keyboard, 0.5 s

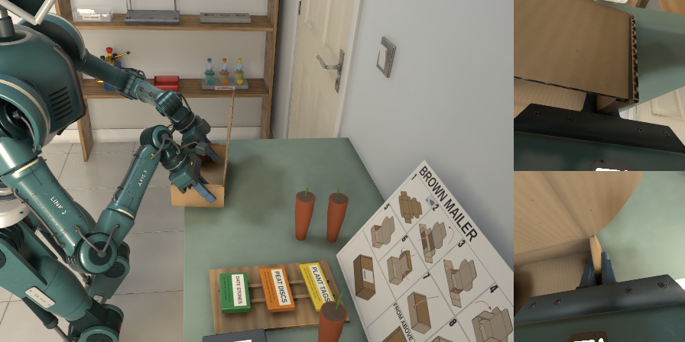R -85 724 962, 62 79 1, 1 1 -100, 9. L -89 732 1172, 62 79 0, -1 0 100, 9. Base. Camera 1609, 3 55 83, 100 -5 0

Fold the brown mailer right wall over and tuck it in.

R> f5 x3 L> x9
